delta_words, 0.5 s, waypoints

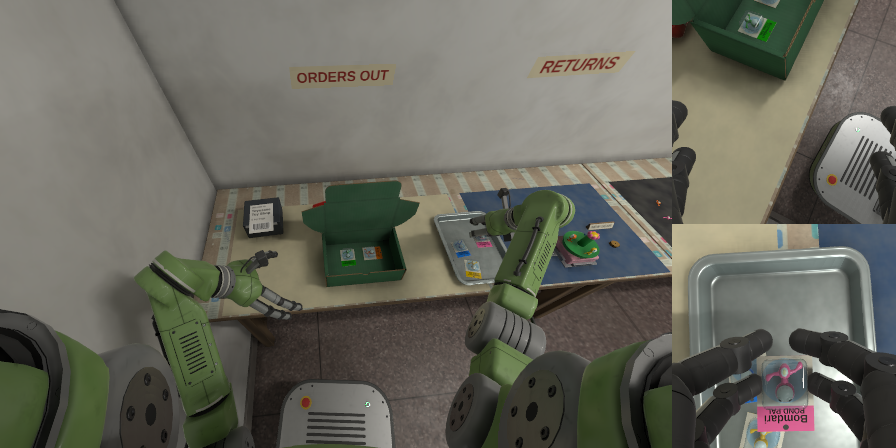R 454 677 471, -3 90 43, 100 -1 7, 10, tips 18 -15 144, 18 11 143, -18 23 146, -18 -23 146. L -135 594 254, 51 80 31, 48 4 -88, 126, tips 18 74 147, 18 -74 147, -18 -74 147, -18 74 147. Base. Camera 1566, 0 81 59, 100 0 0

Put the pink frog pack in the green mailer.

R left 183 up 34 near 56 tipnear 2 ccw 1 close 1t500500500i500500500m500487497r500512496 L left 1 tipaway 0 B500500500
